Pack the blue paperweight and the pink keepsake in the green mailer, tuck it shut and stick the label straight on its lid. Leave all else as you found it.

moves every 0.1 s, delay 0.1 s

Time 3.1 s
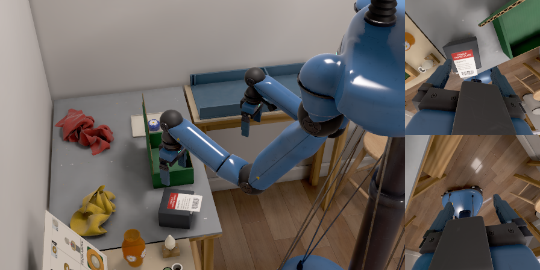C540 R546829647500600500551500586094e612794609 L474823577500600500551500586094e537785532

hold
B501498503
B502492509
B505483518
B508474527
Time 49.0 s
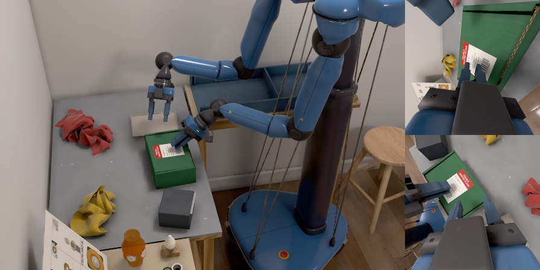C540 R455826658487578439402500520050e541793699 L470840634425564482562577515014e584795606

R500493513 L484508496
L494515498
L499511499
L501506500
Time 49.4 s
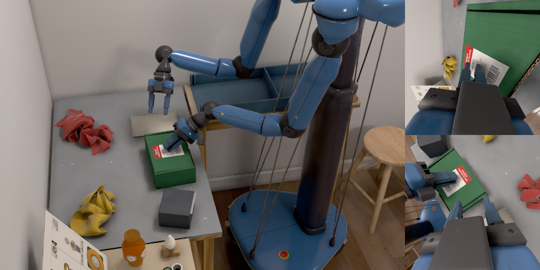C540 R455823663487579439402500520050e541793701 L463842633425564482562577515013e578794608

hold
hold
hold
hold
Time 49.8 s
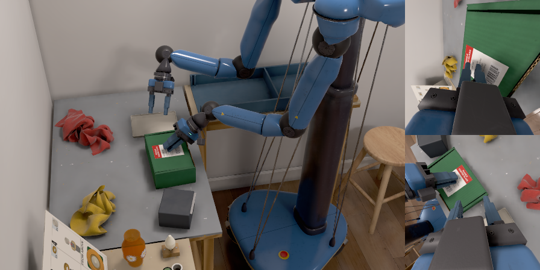C540 R455823663487579439402500520050e541793701 L463842633425564482562577515012e578794608

R499500500
R498500501
hold
R498500500
hold
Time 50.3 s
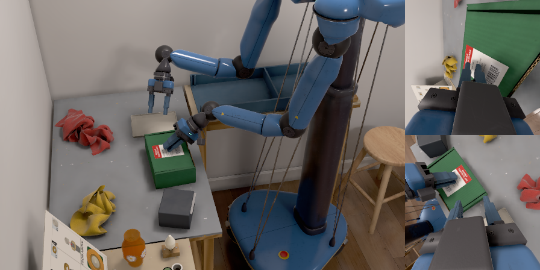C540 R455823663487579439402500520050e540793701 L463842633425564482562577514012e578794608

hold
L505492500
L510479500500500499540
L515470499500500500540
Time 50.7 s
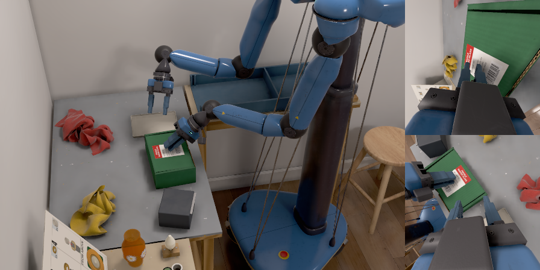C540 R454823663488579439402500520050e540793701 L465840633425564482563577514014e579794608

L522470495500500500540
L526470492501500500540
L528471490
L524476491
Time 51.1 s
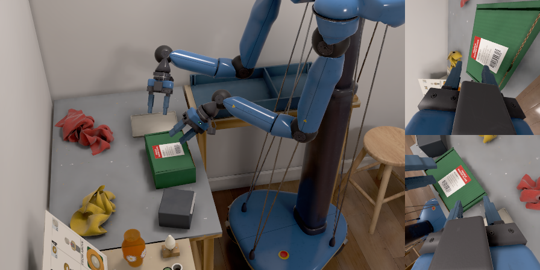C540 R454823663487579439402500520050e540793701 L475826631425564483563576515054e587795604

L518482494
L510490497
hold
hold
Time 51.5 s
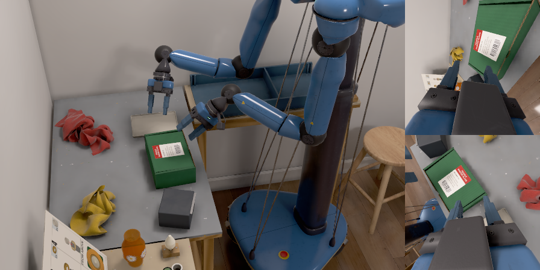C540 R454823663487579439402500520050e540793701 L481820628426565483563576515059e594796600

hold
hold
hold
hold
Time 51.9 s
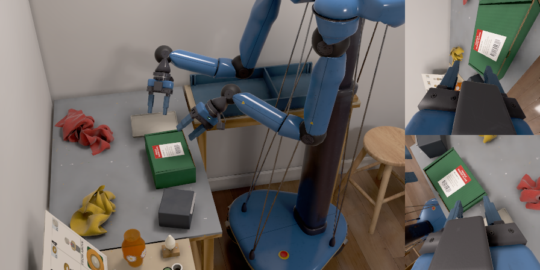C540 R454823663487579439402500520050e540793701 L481820628426564483563576515059e594796600

hold
hold
hold
hold
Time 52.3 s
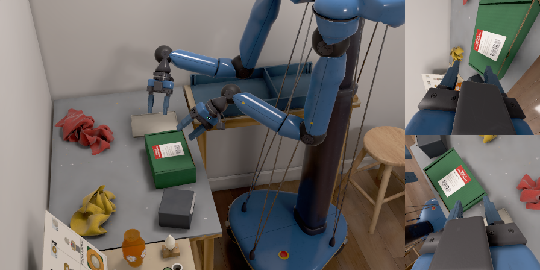C540 R454823663487579439402500520050e540793701 L481820628426564483563576515059e594796600

done
